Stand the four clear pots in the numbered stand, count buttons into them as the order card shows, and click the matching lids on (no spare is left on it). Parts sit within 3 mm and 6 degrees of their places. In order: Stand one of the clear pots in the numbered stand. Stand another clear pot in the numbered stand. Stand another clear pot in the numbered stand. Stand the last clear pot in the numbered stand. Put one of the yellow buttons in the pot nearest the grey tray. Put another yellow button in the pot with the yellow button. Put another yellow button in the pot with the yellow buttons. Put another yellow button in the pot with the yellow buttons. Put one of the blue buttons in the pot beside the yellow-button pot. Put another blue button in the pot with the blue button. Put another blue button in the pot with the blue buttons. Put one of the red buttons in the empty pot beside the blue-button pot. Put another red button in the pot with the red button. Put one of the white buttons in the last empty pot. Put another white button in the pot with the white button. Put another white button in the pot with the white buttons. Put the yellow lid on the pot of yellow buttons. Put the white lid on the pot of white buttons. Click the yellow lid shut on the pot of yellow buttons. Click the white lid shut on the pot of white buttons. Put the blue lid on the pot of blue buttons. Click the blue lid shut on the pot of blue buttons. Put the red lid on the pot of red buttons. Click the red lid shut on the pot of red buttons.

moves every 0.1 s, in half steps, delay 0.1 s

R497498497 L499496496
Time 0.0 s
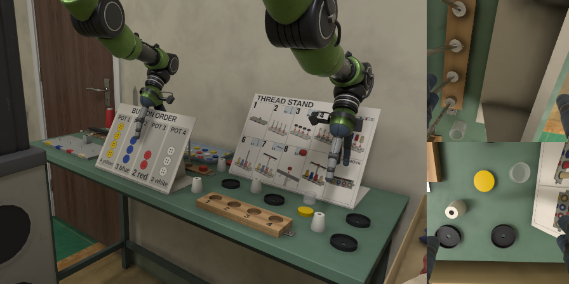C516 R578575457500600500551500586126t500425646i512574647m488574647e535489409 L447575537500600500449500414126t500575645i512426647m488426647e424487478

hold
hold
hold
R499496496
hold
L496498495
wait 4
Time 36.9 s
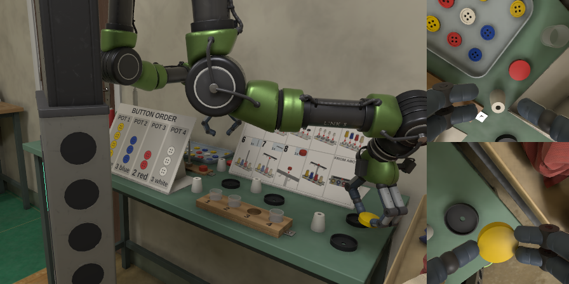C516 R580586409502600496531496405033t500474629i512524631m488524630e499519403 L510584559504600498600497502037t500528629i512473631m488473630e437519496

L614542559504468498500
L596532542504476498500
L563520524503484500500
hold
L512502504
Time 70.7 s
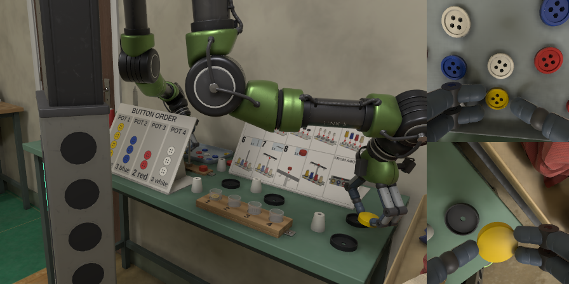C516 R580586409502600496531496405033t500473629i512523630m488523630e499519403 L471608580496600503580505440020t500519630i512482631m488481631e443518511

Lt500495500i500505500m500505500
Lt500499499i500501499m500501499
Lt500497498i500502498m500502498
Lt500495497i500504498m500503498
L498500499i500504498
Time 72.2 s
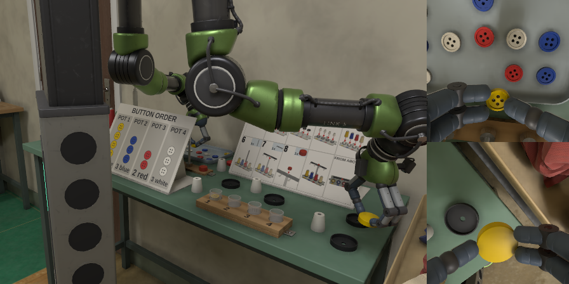C516 R580586409502600496531496405033t500473629i512523630m488523630e499519403 L486595562494600503578507438013t500515629i512485631m488485630e438519496

L594488358
L583490349
L568490342
L548490335500500497500
L531490331500498497500
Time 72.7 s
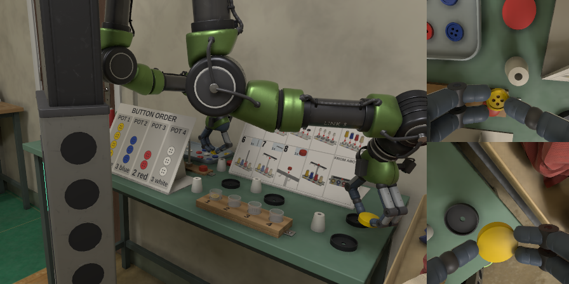C516 R580586409501600496531496405033t500473629i512523630m488523630e499519403 L503593531493600504578508437013t500515629i512485631m488485630e426517490

L516492327500496497500
L506496327
L499502326498496496500
L493510327
L487520335497498495500
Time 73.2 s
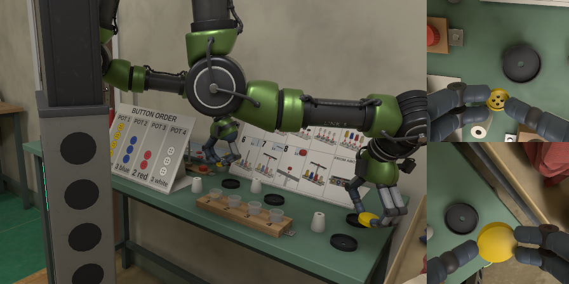C516 R580586409502600496531496405033t500473629i512523630m488523630e499519403 L505592496493600505579508439013t500515629i512485631m488485630e411514500

L484526345
L484528368
L487524393495500496500
L490516431
L493508464
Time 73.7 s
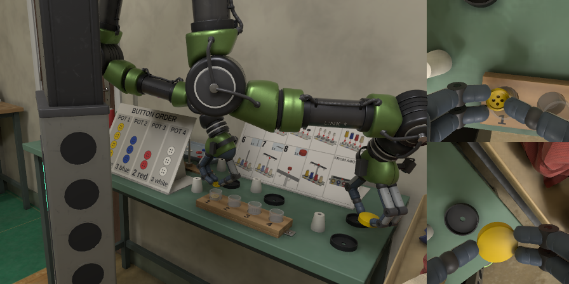C516 R580586409502600496531496405033t500473629i512523630m488523630e499519403 L503597471496600504579506440013t500515629i512485631m488485630e415515512

hold
hold
L498500499
hold
L498502499
L498504499
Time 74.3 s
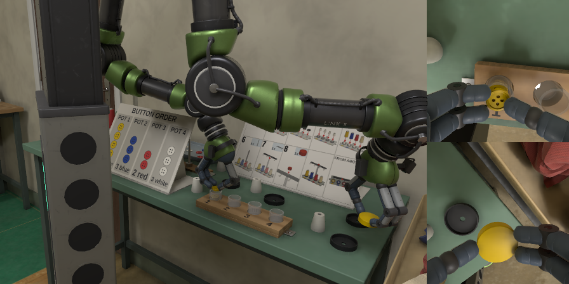C516 R580586409502600496531496405033t500473629i512523630m488523630e499519403 L502597469496600503580505440013t500515629i512485631m488485630e416515513

L497506498t500497498i500502499m500502499
L497506500t500499500i500501500m500501500
L497504500t500502500i500498500m500498500
Lt500503500i500497500m500497500
L498498499t500505500i500495500m500495500
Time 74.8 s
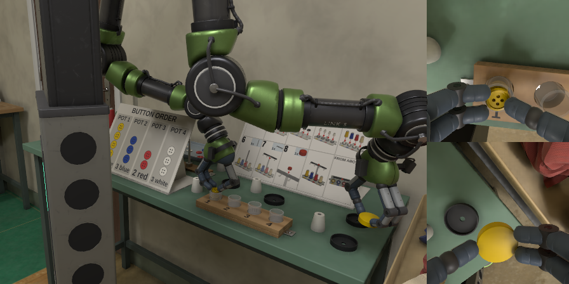C516 R580586409502600496531496405033t500473629i512523630m488523630e499519403 L502599469496600503580505440015t500516629i512483631m488484631e416515513

L498492499t500505500
L499486514500498500500i500498500m500498500
L501480541500494500500
L505474578500490500500t500501501
L510470614502484501500
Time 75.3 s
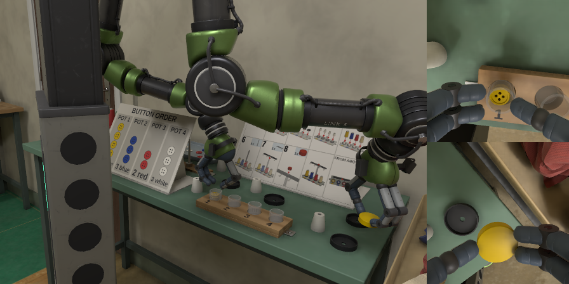C516 R580586409501600496531496405033t500473629i512523630m488523630e499519403 L503595477495600502582505442024t500521629i512480631m488480631e413514511

L510466643502478501500
L509468660503476500500
L506472670503474500500
L507474673503476500500
L503478675503476500500
